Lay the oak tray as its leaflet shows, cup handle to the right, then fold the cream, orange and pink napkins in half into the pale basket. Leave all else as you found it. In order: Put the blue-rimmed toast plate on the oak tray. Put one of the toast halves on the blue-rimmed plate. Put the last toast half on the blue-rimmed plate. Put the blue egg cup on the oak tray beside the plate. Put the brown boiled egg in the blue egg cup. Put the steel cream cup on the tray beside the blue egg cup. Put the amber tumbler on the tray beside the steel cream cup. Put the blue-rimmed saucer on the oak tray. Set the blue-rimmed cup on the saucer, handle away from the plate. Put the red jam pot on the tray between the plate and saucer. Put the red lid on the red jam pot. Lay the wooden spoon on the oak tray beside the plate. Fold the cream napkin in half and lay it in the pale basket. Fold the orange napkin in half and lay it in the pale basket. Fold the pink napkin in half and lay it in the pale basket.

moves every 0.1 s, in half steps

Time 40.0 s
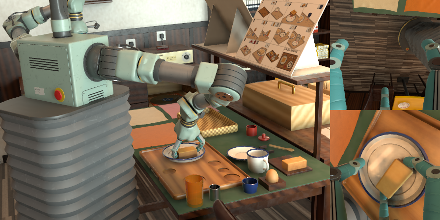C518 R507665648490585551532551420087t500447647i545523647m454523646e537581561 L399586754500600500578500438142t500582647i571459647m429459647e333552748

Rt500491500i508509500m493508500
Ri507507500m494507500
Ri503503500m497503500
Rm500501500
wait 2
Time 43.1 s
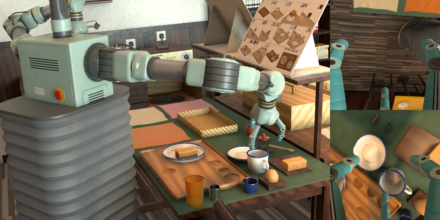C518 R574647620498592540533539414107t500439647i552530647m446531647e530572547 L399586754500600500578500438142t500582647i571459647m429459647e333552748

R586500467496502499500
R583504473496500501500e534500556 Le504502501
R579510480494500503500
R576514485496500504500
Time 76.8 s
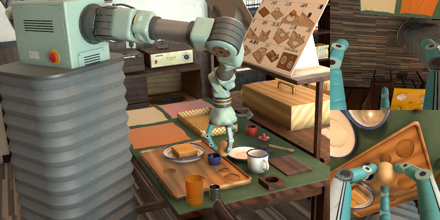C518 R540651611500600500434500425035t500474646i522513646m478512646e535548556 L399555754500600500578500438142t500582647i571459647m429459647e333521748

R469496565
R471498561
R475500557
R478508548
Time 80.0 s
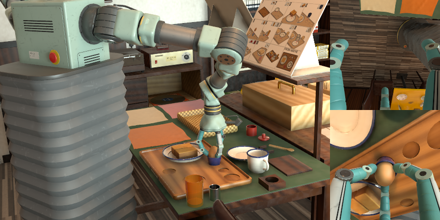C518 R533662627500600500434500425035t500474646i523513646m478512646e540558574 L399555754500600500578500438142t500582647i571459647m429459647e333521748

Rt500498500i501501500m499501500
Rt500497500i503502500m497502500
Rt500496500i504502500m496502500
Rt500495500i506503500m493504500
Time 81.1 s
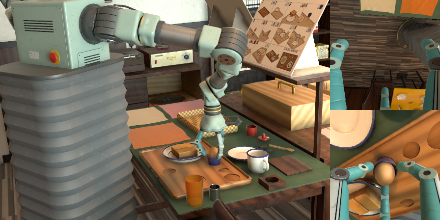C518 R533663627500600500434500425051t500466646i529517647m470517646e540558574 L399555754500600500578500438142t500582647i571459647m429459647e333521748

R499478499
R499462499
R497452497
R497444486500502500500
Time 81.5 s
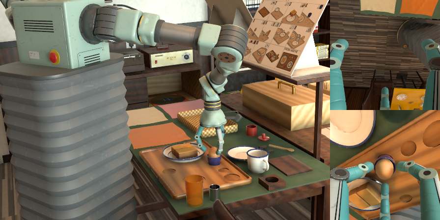C518 R533657627500600500434500425052t500466646i529517647m470517646e540556572 L399555754500600500578500438142t500582647i571459647m429459647e333521748

R496442473500506500500
R495452445500510500500
R494466424500514500500
R494480407500516500500
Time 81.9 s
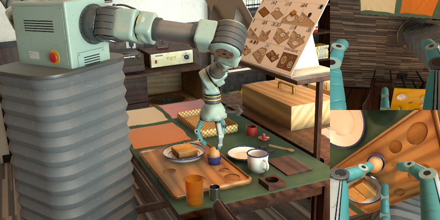C518 R532650619500600500430500429052t500466646i529517647m470517646e538551563 L399555754500600500578500438142t500582647i571459647m429459647e333521748

R492486400500518500500
R491488398500520500500
R489488397500520500500
R488490398500520500500
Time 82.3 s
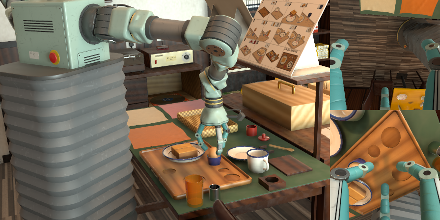C518 R531648603500600500423501437052t500466646i529517647m470517646e531546549 L399555754500600500578500438142t500582647i571459647m429459647e333521748

R487492397500518500500
R484494397500518500500
R482496398500518500500e444470437 Le504498501
R480498401500518500500e444472440
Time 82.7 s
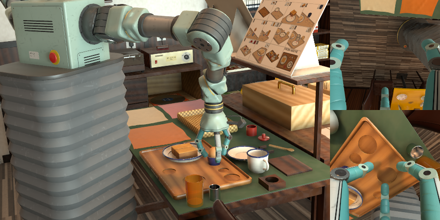C518 R529648586500600500417500445052t500466646i529517647m470517646e523540537 L399555754500600500578500438142t500582647i571459647m429459647e333521748

R481500405500516500500
R481502411500516500500
R482506418500514500500
R485518429500512500500
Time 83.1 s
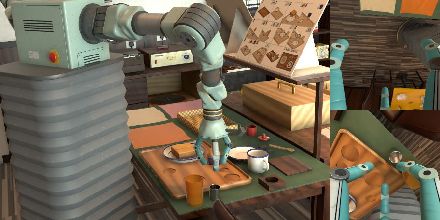C518 R527649572500600501412501452052t500466646i529517647m470517646e514536529 L399555754500600500578500438142t500582647i571459647m429459647e334521748

R487532442500510500500
R490544462
R496550479e531516528
R497550492e543520539
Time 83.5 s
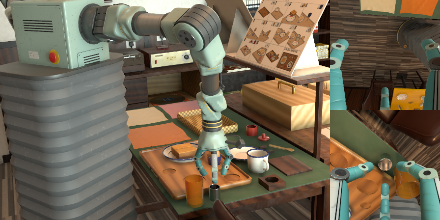C518 R526655566500600501411501455052t500466646i529517647m470517646e514537529 L399555754500600500578500438142t500582647i571459647m429459647e334521748

R497548497e546522542
R497544497e538522538
R497538500
R499532499
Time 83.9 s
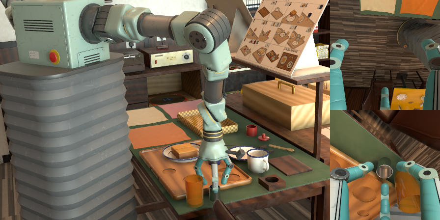C518 R526663566500600501411500455052t500466646i529517647m470517646e521540535 L399555754500600500578500438142t500582647i571459647m429459647e334521748

R497526500
R497522500
R497516500
R499510499
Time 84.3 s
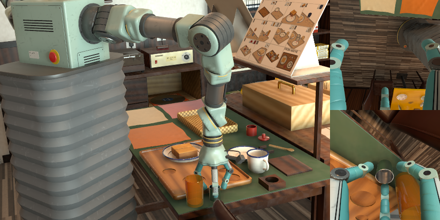C518 R526667566500600501411500455052t500466646i529517647m470517646e524543539 L399555754500600500578500438142t500582647i571459647m429459647e333521748

hold
hold
hold
Rt500504500i496498500m503499500
Rt500512500i489494500m510495500
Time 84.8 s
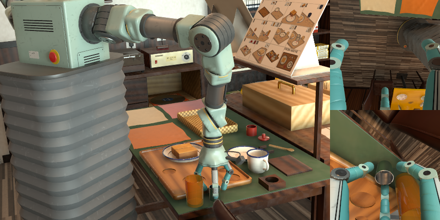C518 R526667566500600500411500455051t500467646i529516647m471517646e524543539 L399555754500600500578500438142t500582647i571459647m429459647e333521748

hold
Rt500512500i489494500m510494500
Rt500505500i495497500m505497500
Rt500501499i497499499m502499499
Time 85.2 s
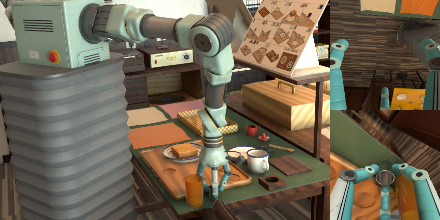C518 R526667566500600500411500455031t500478647i520511648m479513647e524543539 L399555754500600500578500438142t500582647i571459647m429459647e333521748

Rt500504497i493496496m506496497
Rt500508496i489494494m510494495
Rt500509496i489494494m511493495
Rm511494495
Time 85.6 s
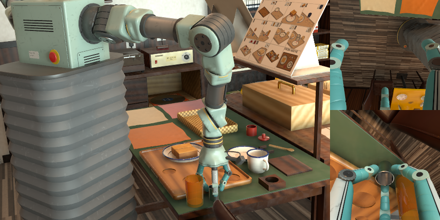C518 R526668566500600501411500455029t500478646i519511646m479512646e524543539 L399555754500600500578500438142t500582647i571459647m429459647e333521748

hold
hold
R497490500
R497484500
R497474500
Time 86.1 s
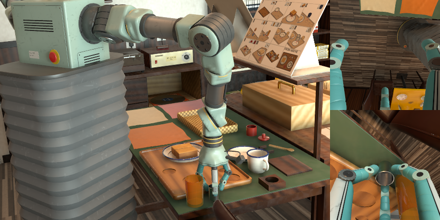C518 R526667566500600501411500455029t500478646i519511646m479512646e524543538 L399555754500600500578500438142t500582647i571459647m429459647e333521748

R497466500
R499458501e483474480 Le500500500
R501454507
R506460523
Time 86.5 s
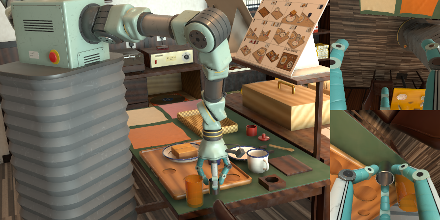C518 R526661566500600501411501455029t500478646i519511646m479512646e521539535 L399555754500600500578500438142t500582647i571459647m429459647e333521748

R513468541
R517480559
R522488572
R523494579
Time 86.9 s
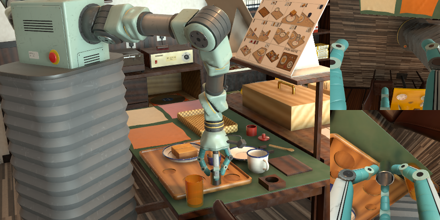C518 R528657574500600501411500455029t500478646i519511646m479512646e522539536 L399555754500600500578500438142t500582647i571459647m429459647e333521748

R526496582
R525496583
R525496583
R525496583
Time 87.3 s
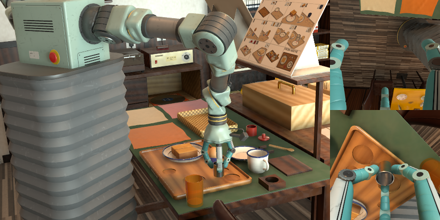C518 R533657588500600500411500455029t500478646i519511646m479512646e527544543 L399555754500600500578500438142t500582647i571459647m429459647e333521748

R525496580
R523496576
R522498572
R517502562t500508497i491494496m511494495
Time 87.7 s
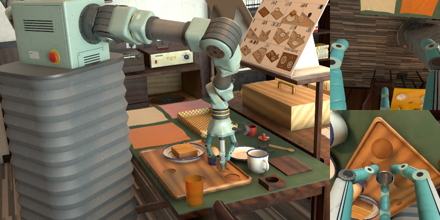C518 R537657600500600500411500455029t500478646i519511646m479512646e532548550 L399555754500600500578500438142t500582647i571459647m429459647e333521747

R513508555
R510514544
R506516537
R504516527
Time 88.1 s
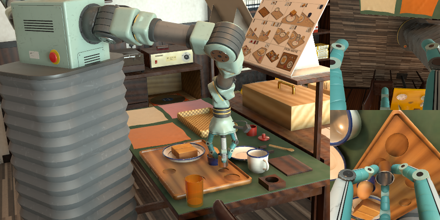C518 R539659609500600500411500455029t500478646i519510646m480512646e535552557 L399555754500600500578500438142t500582647i571459647m429459647e333521747

R502512518
R500508511
hold
hold
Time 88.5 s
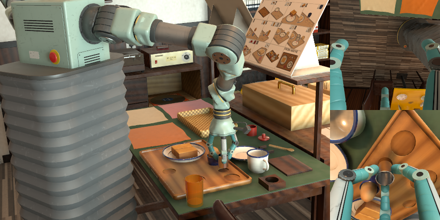C518 R539661611500600500411500455029t500478646i519510646m480512646e536554559 L399555754500600500578500438142t500582647i571459647m429459647e333521747

hold
hold
R499502496
R499506496
R499510496
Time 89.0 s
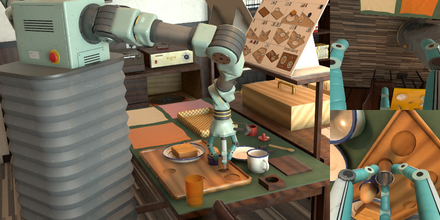C518 R539662611500600500411500455029t500478646i519510646m480512646e536554560 L399555754500600500578500438142t500582647i571459647m429459647e333521747

R499512499
R499514499
R499514499
R499512499
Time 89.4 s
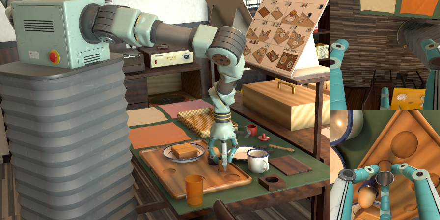C518 R539665611500600501411500455029t500478646i519510646m480512646e536555561 L399555754500600500578500438142t500582647i571459647m429459647e333521747

R499508499e506502514
hold
hold
hold
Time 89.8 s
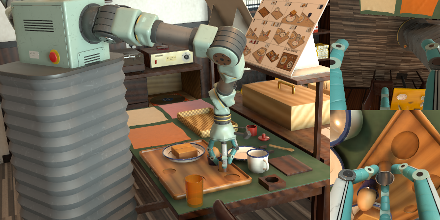C518 R539666611500600501411500455029t500478646i519510646m480512646e537555562 L399555754500600500578500438142t500582647i571459647m429459647e333521747

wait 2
Rt500504499i495498498m505496498
Rt500501500i499500500m501500500
Rt500499500i501501500m499501500
Rt500497500i502501500m498502500
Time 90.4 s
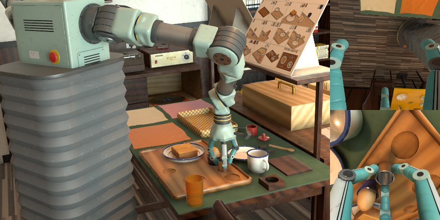C518 R539666611500600501411500455031t500477647i520511647m478513647e537555562 L399555754500600500578500438142t500582647i571459647m429459647e333521747

Rt500496500i503502500m497502500
Rt500492500i507504500m493503500
Rm495502500
hold
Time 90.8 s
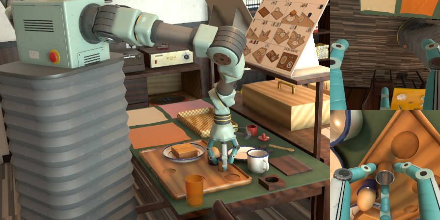C518 R539666611500600501411501455044t500470647i526514647m473515646e537555562 L399555754500600500578500438142t500582647i571459647m429459647e333521747

hold
hold
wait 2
R499488499t500491500i507505500m493504500
R499478499t500487500i511507500m489507500
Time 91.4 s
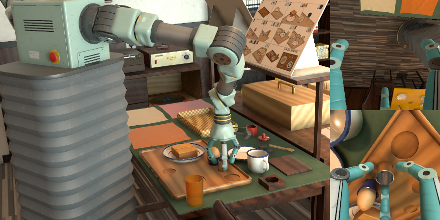C518 R539665611500600500411500455054t500464647i530517647m470517647e537555562 L399555754500600500578500438142t500582647i571459647m429459647e333521747

R497464500t500488500
R496452499
R491442492
R486438477
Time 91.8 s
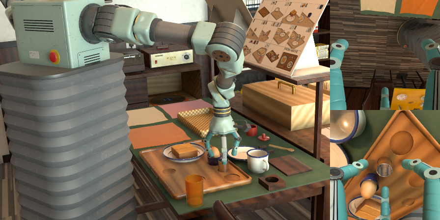C518 R539658610500600501411501455073t500455647i538522647m462522646e536552558 L399555754500600500578500438142t500582647i571459647m429459647e333521747

R471446458m499500500
R460458438
R451468424
R447474417
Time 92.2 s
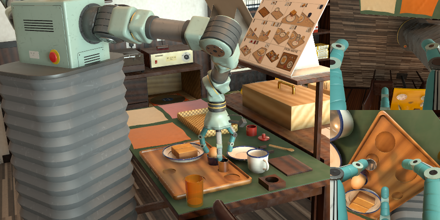C518 R534652602501600501411501455073t500455647i538522647m461522646e531546549 L399555754500600500578500438142t500582647i571459647m429459647e333521747

R444476414
R443476416
R444478414
R446478415e446462441
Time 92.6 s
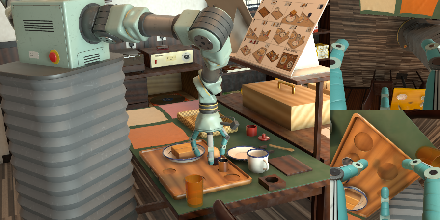C518 R525648587500600501411501455073t500455647i538522647m461522646e523540538 L399555754500600500578500438142t500582647i571459647m429459647e333521747

R447482417
R450486420
R453492423
R456496425
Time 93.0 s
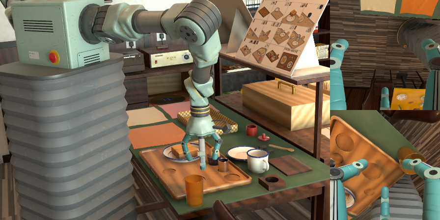C518 R517646574501600501411501455073t500455647i538522647m461522646e515534530 L399555754500600500578500438142t500582647i571459647m429459647e333521747

R459498431
R463500435
R467508442
R473516451
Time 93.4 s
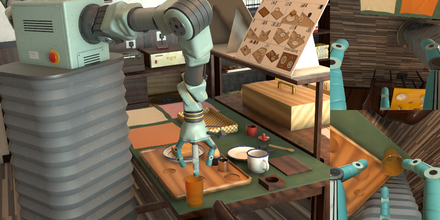C518 R512647564500600500411501455073t500455647i538522647m461522646e509529525 L399555754500600500578500438142t500582647i571459647m429459647e334521748

R481528468
R490536482
R494540492
R497538497
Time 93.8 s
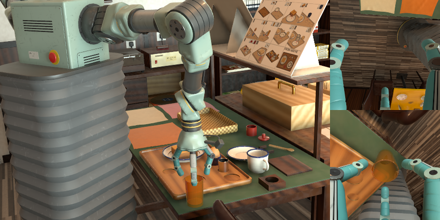C518 R510652561500600501411501455073t500455647i538522647m461522646e509532525 L399555754500600500578500438142t500582647i571459647m429459647e334521748

R499532499
R499526499
R499520499
R497516500
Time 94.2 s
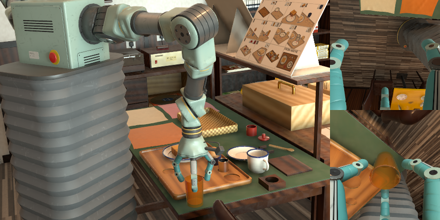C518 R510657561500600501411501455073t500455647i538522647m461522646e512536527 L399555754500600500578500438142t500582647i571459647m429459647e334521748

R497510500
hold
hold
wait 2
Rt500508500i493496500m507496500
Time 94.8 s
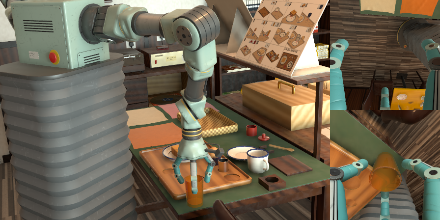C518 R510658561500600501411500455073t500455647i538522647m461522646e513537528 L399555754500600500578500438142t500582647i571459647m429459647e334521748

Rt500512500i490494500m510494500
Rt500512500i490494500m510494500
Rt500511500i490494500m510494500
Rt500503499i495497499m504498499
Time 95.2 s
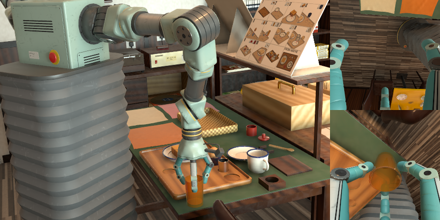C518 R510658561500600501411501455052t500467647i530517647m470517647e513537528 L399555754500600500578500438142t500582647i571459647m429459647e334521748

Rt500507498i491495497m509495497
Rt500510496i486492494m514492495
Rt500511496
hold
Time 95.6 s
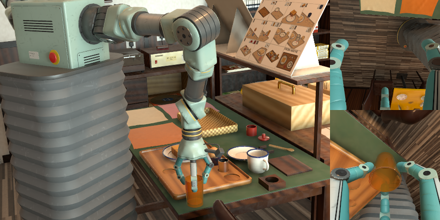C518 R510658561500600500411500455050t500467646i528517646m471516646e513537528 L399555754500600500578500438142t500582647i571459647m429459647e334521748

hold
R499490499
R499484499
R499476499
R497468500
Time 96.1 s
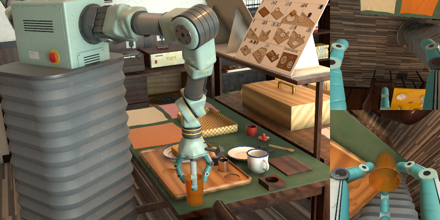C518 R510657561500600500411501455050t500468646i528517646m471517646e512536527 L399555754500600500578500438142t500582647i571459647m429459647e334521748

R497462500
R499456501
R509458511
R521464524
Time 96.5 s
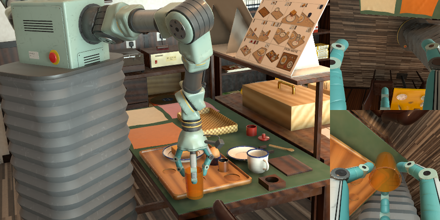C518 R510651561500600500411500455050t500468646i528517646m471517646e509531525 L399555754500600500578500438142t500582647i571459647m429459647e334521748

R536476538
R544486546
R551494553
R556496555
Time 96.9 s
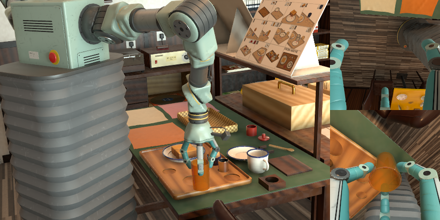C518 R517648568500600500411500455050t500468646i528517646m471517646e512531528 L399555754500600500578500438142t500582647i571459647m429459647e334521748

R557496556
R557496559
R557496559
R557496559
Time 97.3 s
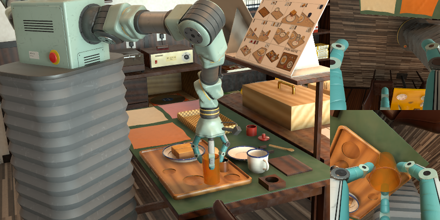C518 R526648577500600500411500455050t500468646i528517646m471517646e518535533 L399555754500600500578500438142t500582647i571459647m429459647e333521748

R556496558
R554496556
R550498552
R544500546
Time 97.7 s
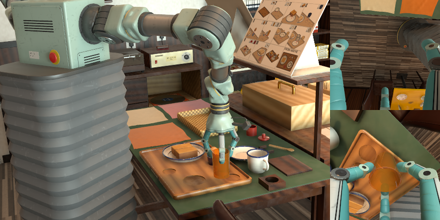C518 R534648586500600500411500455050t500468646i528517646m471516646e523539538 L399555754500600500578500438142t500582647i571459647m429459647e333521747

R538504541
R534508534
R528510528t500509497i488491495m514493495
R521512524
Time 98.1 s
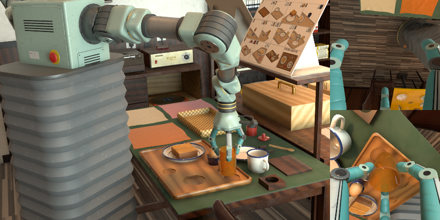C518 R541650593500600500411500455050t500467646i528517646m471516646e527543543 L399555754500600500578500438142t500582647i571459647m429459647e333521747

R517510520
R514510514
hold
hold
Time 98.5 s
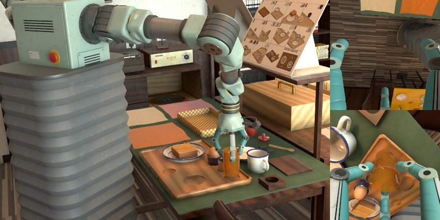C518 R544652596500600500411500455050t500467646i529516646m471516646e529545546 L399555754500600500578500438142t500582647i571459647m429459647e333521747

hold
R497496500
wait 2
R497500500t500510497i487493495
R499506501
R497510500
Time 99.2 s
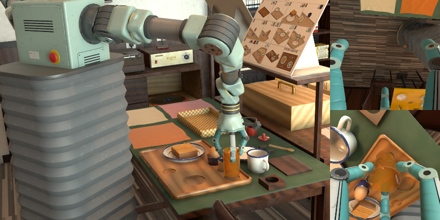C518 R544652596500600501411500455050t500467646i529516646m471516646e529545546 L399555754500600500578500438142t500582647i571459647m429459647e333521747

R497512500
R497512500
R497512500
R497510500
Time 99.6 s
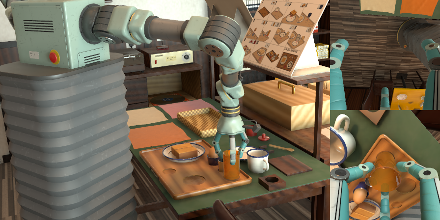C518 R544655596500600501411500455050t500467646i529516646m471516646e530546547 L399555754500600500578500438142t500582647i571459647m429459647e333521747

R499508499
hold
hold
hold
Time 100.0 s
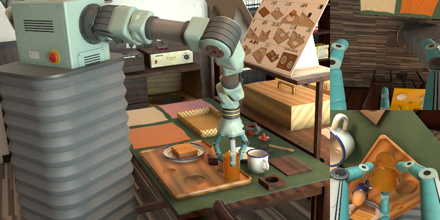C518 R544656596500600501411500455050t500467646i529516646m471516646e530547548 L399555754500600500578500438142t500582647i571459647m429459647e333521747

hold
R497498500t500505499i493496498m506496498
Rt500501500i499500500m501500500
Rt500498500i501501500m499501500
Rt500497500i502501500m498501500
Rt500496500i503501500m497502500
Rt500493500i506504500m493504500
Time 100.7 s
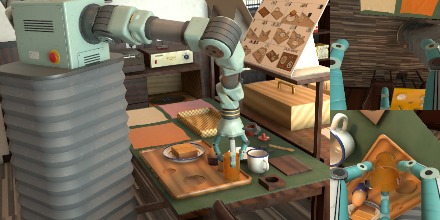C518 R544656596500600501411501455057t500463646i532518646m468518646e531547548 L399555754500600500578500438142t500582647i571459647m429459647e333521747

Ri506504500
Rt500495500
hold
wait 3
R499488499t500491500i507504500m492504500
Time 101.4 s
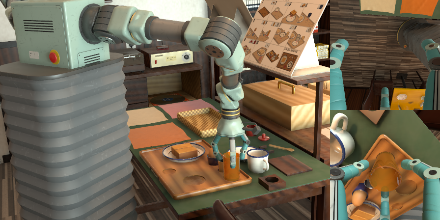C518 R544656596500600501411500455069t500457646i537521646m463521646e531547548 L399555754500600500578500438142t500582647i571459647m429459647e333521747

R499478499t500483500i515509500m485509500
R499464499t500476500i521512500m479512500
R497456500t500472500i524514500m476514500
R500446506t500477500i521512500m479512500
